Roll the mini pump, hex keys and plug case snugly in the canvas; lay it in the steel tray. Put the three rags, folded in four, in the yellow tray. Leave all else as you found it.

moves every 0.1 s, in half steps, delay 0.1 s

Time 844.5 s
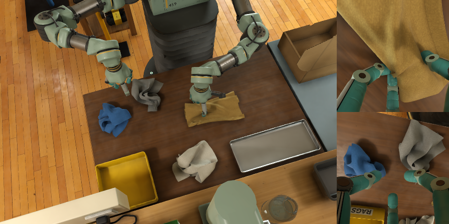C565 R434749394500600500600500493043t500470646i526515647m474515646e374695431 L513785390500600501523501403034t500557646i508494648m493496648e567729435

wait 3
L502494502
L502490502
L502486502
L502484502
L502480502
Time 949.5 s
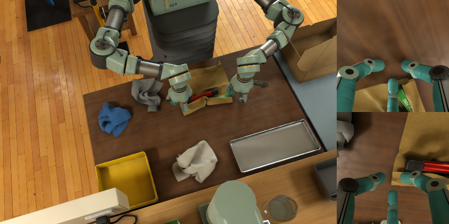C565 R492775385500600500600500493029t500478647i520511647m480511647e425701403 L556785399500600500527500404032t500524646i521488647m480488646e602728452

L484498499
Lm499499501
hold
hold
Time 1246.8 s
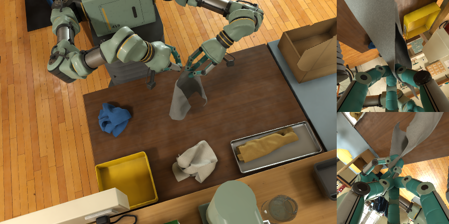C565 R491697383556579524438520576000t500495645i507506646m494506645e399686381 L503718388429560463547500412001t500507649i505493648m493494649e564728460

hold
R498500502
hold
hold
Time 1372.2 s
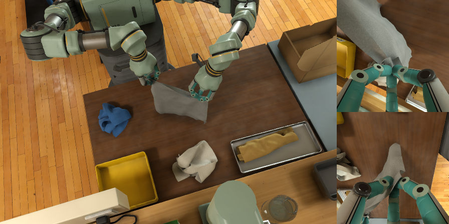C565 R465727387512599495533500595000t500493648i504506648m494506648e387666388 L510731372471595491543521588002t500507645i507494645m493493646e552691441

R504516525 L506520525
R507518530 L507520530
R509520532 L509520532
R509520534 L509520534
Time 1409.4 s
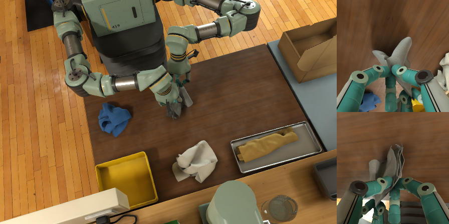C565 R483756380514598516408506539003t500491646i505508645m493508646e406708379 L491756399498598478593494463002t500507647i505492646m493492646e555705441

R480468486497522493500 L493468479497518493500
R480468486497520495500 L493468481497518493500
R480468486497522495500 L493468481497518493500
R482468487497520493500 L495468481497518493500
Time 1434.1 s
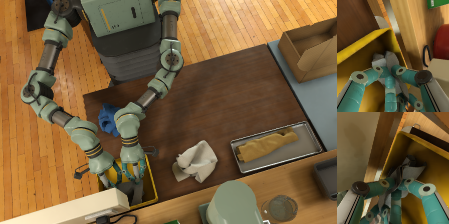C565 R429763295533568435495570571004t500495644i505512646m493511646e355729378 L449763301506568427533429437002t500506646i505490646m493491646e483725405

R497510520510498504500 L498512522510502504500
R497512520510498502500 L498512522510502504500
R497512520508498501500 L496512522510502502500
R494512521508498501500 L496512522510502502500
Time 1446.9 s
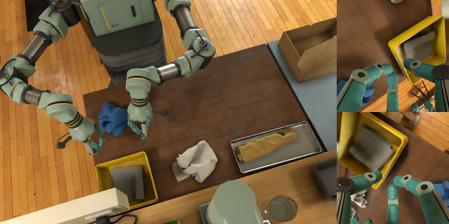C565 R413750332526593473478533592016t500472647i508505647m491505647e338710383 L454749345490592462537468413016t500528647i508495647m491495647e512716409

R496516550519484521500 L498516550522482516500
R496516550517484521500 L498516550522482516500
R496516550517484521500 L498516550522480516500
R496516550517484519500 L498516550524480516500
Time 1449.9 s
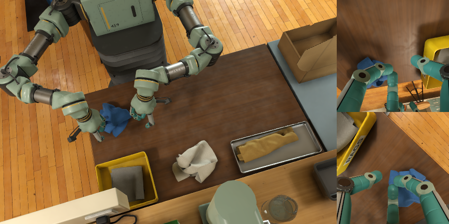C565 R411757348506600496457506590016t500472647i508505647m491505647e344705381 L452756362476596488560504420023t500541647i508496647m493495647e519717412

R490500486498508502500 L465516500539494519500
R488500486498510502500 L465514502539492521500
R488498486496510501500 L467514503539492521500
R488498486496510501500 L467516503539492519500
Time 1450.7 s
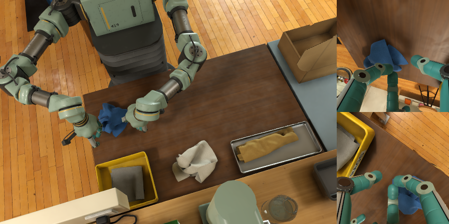C565 R407758342504600493467508594016t500472647i508505647m491505647e343705381 L441762362458587525560548436023t500541647i508496647m493495647e503720407

R490498486496508501500 L465518502537492520500e407522486
R490498486496508501500 L467518503535494518500e392518492
R493498491 L471518505528496513500e399516495
R497498495498504500500 L476522510e427512498
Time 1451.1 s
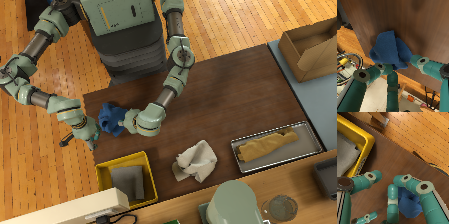C565 R405758340503600491471509595016t500472647i508505647m491505647e343705381 L435764362448576540557565450023t500541647i508496647m493495647e491723405

L480522511e453514502
L484520511e469514503
L484520511
L484520510
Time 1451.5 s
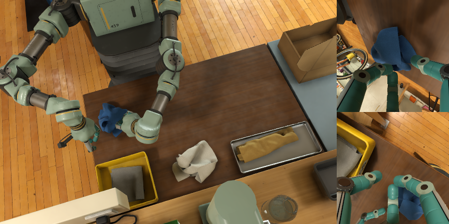C565 R404758339503600491472510596016t500472647i508505647m491505647e343705381 L431768363445571545555571455023t500541647i508496647m493495647e483726405

L482520509
L482522509
L484522510
L484520510
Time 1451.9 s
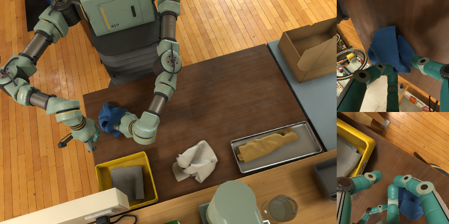C565 R405758339503600491472510596016t500472647i508505647m491505647e343705381 L428771363445571545555571455023t500541647i508496647m493495647e480728405

L484520510
L484518510
L488512510
L494506509
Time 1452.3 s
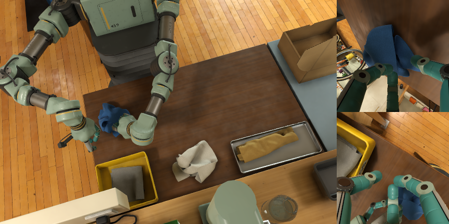C565 R405758339503600491472510596016t500472647i508505647m491505647e343705381 L425775364445571545555571455023t500541647i508496647m493495647e477729405

hold
hold
hold
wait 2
L498496514
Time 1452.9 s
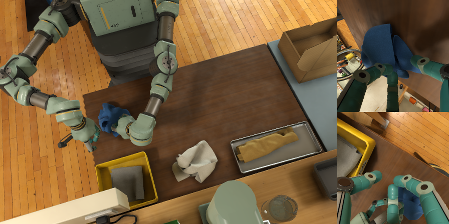C565 R405758339503600491472510596016t500472647i508505647m491505647e343705381 L425776364445571545555571455023t500541647i508496647m493495647e476730406

L495496519
L492496525
L489496527
L487496526
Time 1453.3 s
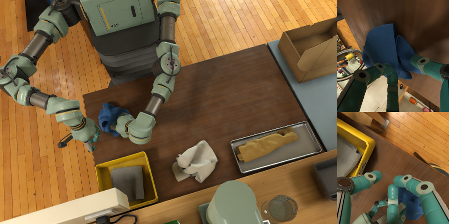C565 R405758339503600491472510596016t500472647i508505647m491505647e343705381 L423776366445571545555570455023t500541647i508496647m493495647e479732406

L487498526
L487496526
L487498526
L487498526
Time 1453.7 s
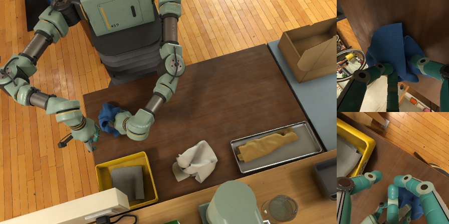C565 R405758339503600491472510596016t500472647i508505647m491505647e343705381 L421776369445571545555571455023t500541647i508496647m493495647e483735407

L490498525
L493496519
hold
hold
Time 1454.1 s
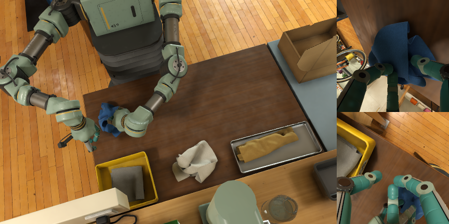C565 R405758339503600491472510596016t500472647i508505647m491505647e343705381 L419776372445571545555571455023t500541647i508496647m493495647e486738408

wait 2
Lt500490500i495503496m505503496
Lt500494504
Lt500489501
Lt500487499
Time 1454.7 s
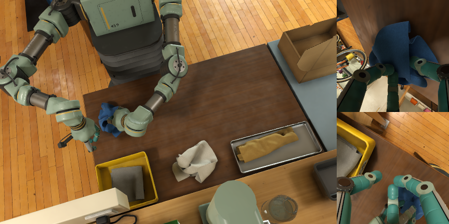C565 R405758339503600491472510596016t500472647i508505647m491505647e343705381 L419776372445571545555571455016t500535648i506498645m494497645e486738408

Lt500483497
Lt500485497
Lt500486497
Lt500486496
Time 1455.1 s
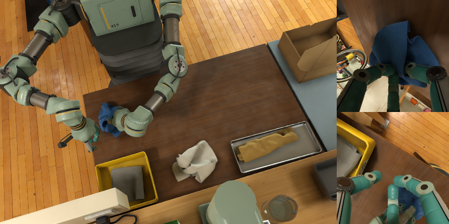C565 R405758339503600491472510596016t500472647i508505647m491505647e343705381 L419776372445571545555571455005t500518646i506498645m494498645e486738408

Lt500486495
Lt500485494
Lt500484493
hold
Lt500485493
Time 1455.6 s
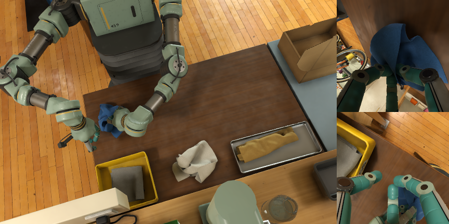C565 R405758339503600491472510596016t500472647i508505647m491505647e343705381 L419776372445571545555571455002t500511646i506495645m494494646e486738408

hold
L501496504
L503488505494502499500
L507480505488506496500
L512472504483508493500
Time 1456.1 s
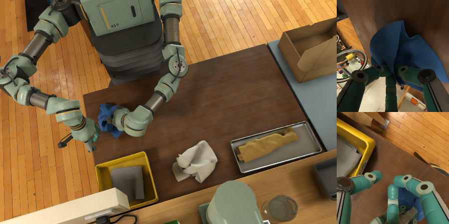C565 R405758339503600491472510596016t500472647i508505647m491505647e343705381 L419776372446571544555570454003t500509647i506493645m494492646e486738408

L511470506479510492500
L513468506479510492500
L513468506479510492500
L513468504481510491500
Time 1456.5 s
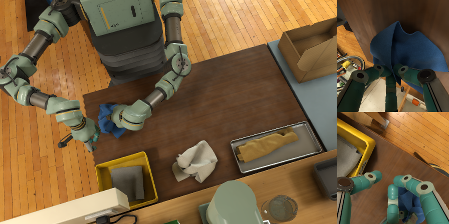C565 R405758339503600491472510596016t500472647i508505647m491505647e343705381 L421772372451578539555563445003t500509647i506493645m494492646e490736407

L511468506481510491500
L511468506479510490500
L513468506479510492500
L513468506479510492500
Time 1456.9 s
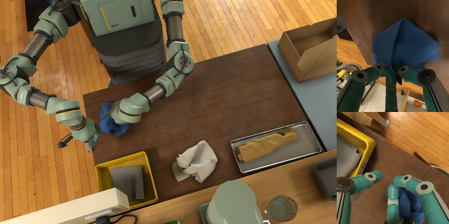C565 R405758339503600491472510596016t500472647i508505647m491505647e343705381 L423768373457584533555554436003t500509647i506493645m494492646e493732407

L513468506481510493500
L513468506481510491500
L513468506481510491500
L512468504479512490500
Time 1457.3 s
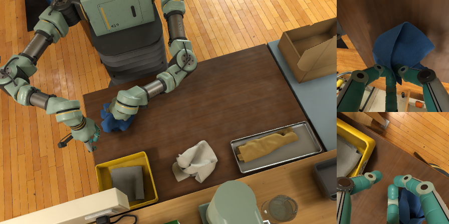C565 R405758339503600491472510596016t500472647i508505647m491505647e343705381 L425763373462589526553544428003t500509647i506493645m494492646e495729407

L512470504479510492500
L509478506485508493500
hold
hold
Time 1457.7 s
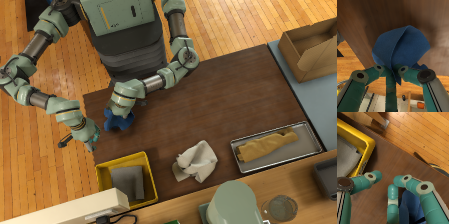C565 R405758339503600491472510596016t500472647i508505647m491505647e343705381 L427760373467592519551534421003t500509647i506493645m494492646e497726406

L502496502
hold
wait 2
L509482506496500499500
L517468507492498499500
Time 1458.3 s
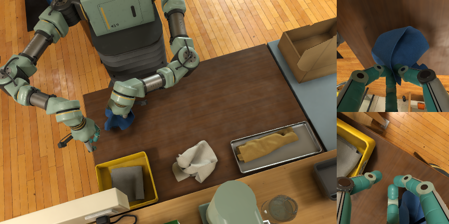C565 R405758339503600491472510596016t500472647i508505647m491505647e343705381 L427759373467593518551534421003t500509647i506493645m494492646e497725406

L523456506490498498500
L525452506490498498500
L525450506490498498500
L527452507488498496500
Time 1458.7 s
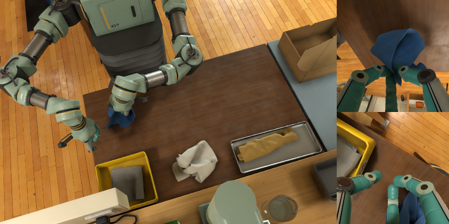C565 R405758339503600491472510596016t500472647i508505647m491505647e343705381 L430754373468594514552530420003t500509647i506493645m494492646e501722406

L527450507488498496500e522474504
L527452507488498496500e520474503
L527450507490498496500
L527450507490498498500
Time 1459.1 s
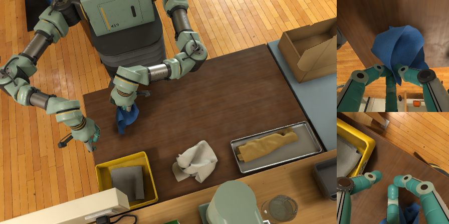C565 R405758339503600491472510596016t500472647i508505647m491505647e343705381 L434747374470595508553524419003t500509647i506493645m494492646e505717407

L527450507490498498500
L527450507488498498500
L527450507488498496500
R501496504500502500500 L527452507488498496500
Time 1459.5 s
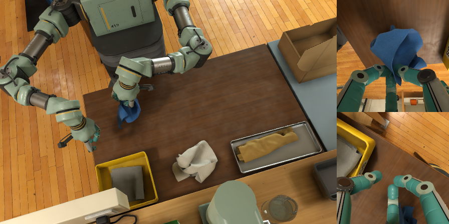C565 R405758339503600491472510596016t500472647i508505647m491505647e343705381 L438740374471596503554519418003t500509647i506493645m494492646e509711408

R510496512503506496500 L533458508490498496500
R521494520505510493500 L537464508490498496500
R530494525506514489500 L543470507492498497500
R534492528506516487500 L545472508492498497500
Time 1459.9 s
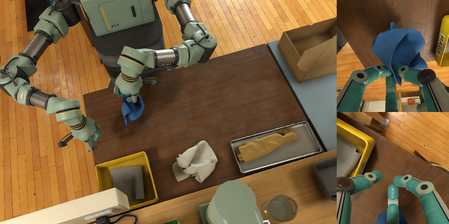C565 R406758340504600492475509596016t500472647i508505647m491505647e343705381 L442734374473596497556513418003t500509647i506493645m494492646e513706410

R534492528507516485500 L548474506492498497500
R534494528507516485500 L547474508492498497500
R534494530509516485500 L547474508492498497500
R535494530509516485500 L545474508492498497500
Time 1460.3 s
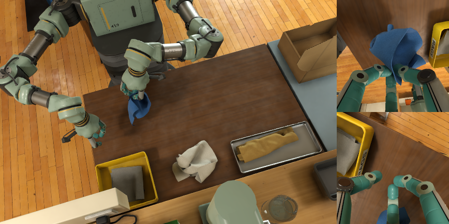C565 R411757343511599494483507598016t500472647i508505647m491505647e343705381 L449730375474596493557509418003t500509647i506493645m494493646e519703412

R535494530509516485500 L548474506492498497500
R535494530507516485500 L548474506492498497500
R535494530507518485500 L548474506492498497500
R534494530507518485500 L545474508492498497500e530498517
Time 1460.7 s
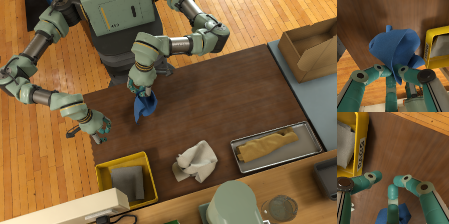C565 R416757348518598497492504600016t500472647i508505647m491505647e343706381 L456726375476596489558505418003t500509647i506493645m494493646e524700415

R534494530509516483500 L545474508492498497500
R534494530509516483500 L545474508492498497500
R534494530509516485500 L548474506492498497500
R535494530507516485500 L548474506492498497500
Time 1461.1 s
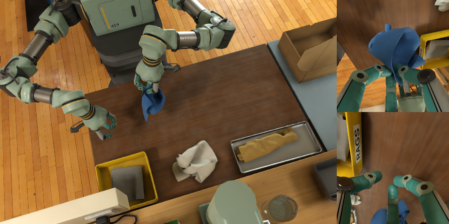C565 R422756352526597499502500600016t500472647i508505647m491505647e342707381 L463723376478596484559500419003t500509647i506493645m494493646e529699418

R536494528507516485500 L548474506492498497500
R534494528507516485500 L543474507492498497500
R523494520 L532480505
R514496514 L517488505
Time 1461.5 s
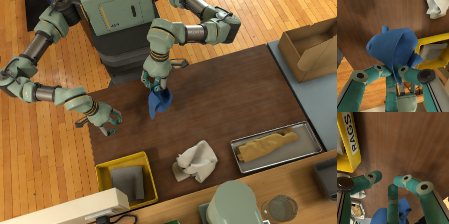C565 R427756356534594500510496599016t500472647i508505647m491505647e342708381 L471719376479596480559496420003t500509647i506493645m494493646e534696422

hold
R501498504500502498500
hold
hold
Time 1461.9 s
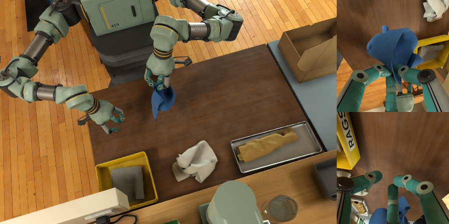C565 R429756358536593500513494599016t500472647i508505647m491505647e342709381 L473718376480596479560495420003t500509647i506493645m494492646e535696423

R500496502500500500500
hold
hold
hold
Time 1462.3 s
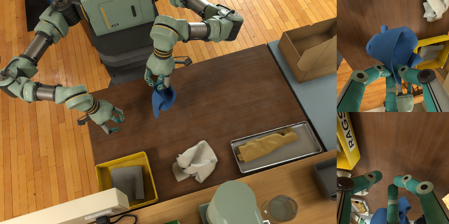C565 R429756358536593500514494599016t500472647i508505647m491505647e342709381 L473718376480596479560495420003t500509647i506493645m494492646e535696423

hold
hold
hold
hold
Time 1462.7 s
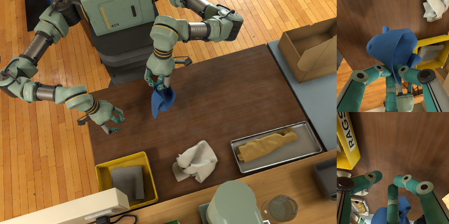C565 R429756357536593501514494599016t500472647i508505647m491505647e342709381 L473718376480596479560495420003t500509647i506493645m494492646e535696423

hold
hold
hold
hold
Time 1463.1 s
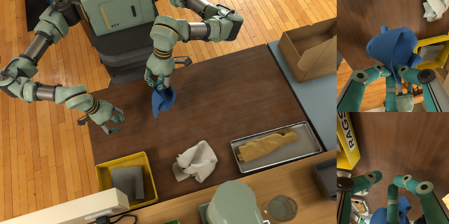C565 R429755357536593500514494599016t500472647i508505647m491505647e342709381 L473718376480596479560495420003t500509647i506493645m494492646e535696423

hold
hold
hold
hold
hold
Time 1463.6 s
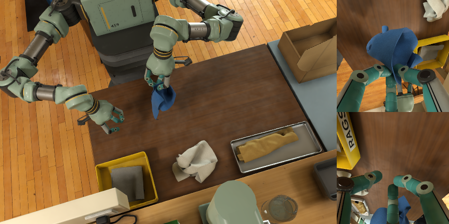C565 R429755357536593500513494599016t500472647i508505647m491505647e342709381 L473718376480596479560495420003t500509647i506493645m494492646e535696423

R504498503 L504498501501484504500
R508498503 L506500501505470507500
R510498502 L508500499509458510500
R512500502 L508500499510454512500
R512500502 L508500499510452512500
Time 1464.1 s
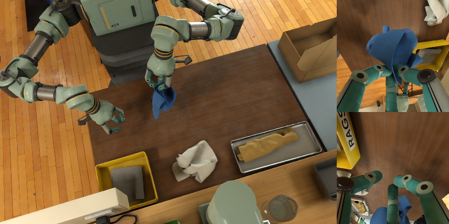C565 R430756358536593500513494599016t500472647i508505647m491505647e342709381 L473718376480596479569498427003t500509647i506493645m494492646e536695424

R512500502 L508500499510450512500
R512498502 L506500499510450512500
R512498502 L507500497508450512500e503494505
R512498502 L507500497508450512500
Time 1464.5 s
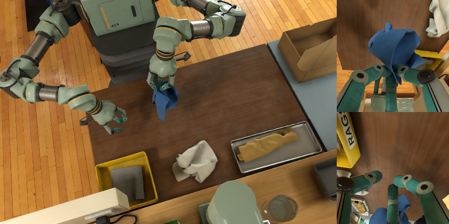C565 R432756357536593501514494599016t500472647i508505647m491505647e344709380 L474719376480596479585507448003t500509647i506493645m494492646e538692426

R510498502 L509502497510450512500
R510498502 L508502499510452512500
R510498502 L508500499510452512500
R512500502 L508500499511452510500
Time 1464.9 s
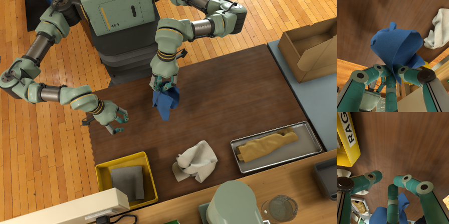C565 R433756357536593501514494599016t500472647i508505647m491505647e346709380 L475719375479595479595514472003t500509646i506493645m494492646e539691427

R512500502 L506500499511450510500
R512500502 L506502499511450510500
R510498502 L506500499510450512500
R510498502 L508502499510452512500
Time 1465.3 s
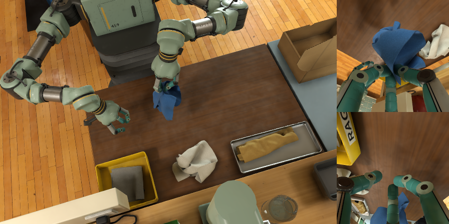C565 R435756357536593501514494599016t500472647i508505647m491505647e347709379 L477720374480596479598520499002t500509646i506493645m494492646e539688429

R512498502 L508500499510452512500
R512498500 L508500499508452512500
R512500500 L509500497508450512500
R510500502 L507502497510450512500e502496502
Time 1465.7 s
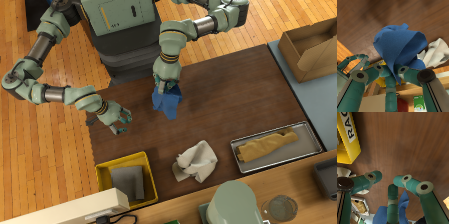C565 R437757357536593501513494599016t500472647i508505647m491505647e349709379 L478720374480596479593526525002t500509646i506493646m494492646e540686430

R510500502 L506502499511450510500
R510498502502502502500 L506500499511452510500
R510500502501506504500 L506500499511454510500
R512498502503510507500 L506502499510454512500
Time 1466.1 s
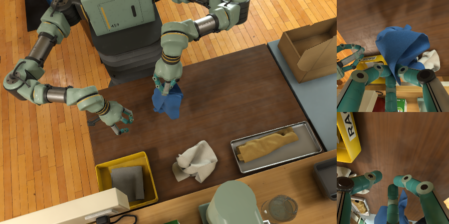C565 R438757357536593501514494599016t500472647i508505647m491505647e350709378 L479721373480596478582529550002t500509646i506493646m494492646e541684431

R512498502503510507500 L506502499508454512500
R512498502503510507500 L506502499509454510500
R510500502503510507500 L504500501509454510500
R510500502503512507500 L504502501509454510500
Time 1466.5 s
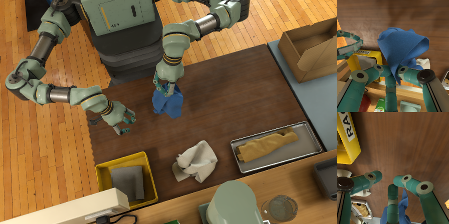C565 R440757357533594501519493598016t500472647i508505647m491505647e353708377 L480722372480595478565530570002t500508646i506493646m494492646e541682433

R508500501503512507500 L504500499508454512500
R510500502503510507500 L506502499510454512500
R510500502503510507500 L506500499510454512500
R512500502503510507500 L506502499511454510500
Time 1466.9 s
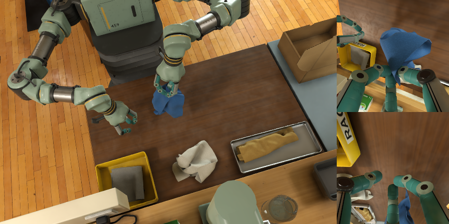C565 R441758357530595500525492597016t500472647i508505647m491505647e356706377 L481722372480595478544529585002t500508646i507493646m494492646e541680434

R510500502503510507500 L506502499509454510500
R510500502503510507500 L504502499509454510500
R510500502503512507500 L504502499509456510500
R510500502503512509500 L504502499509456510500
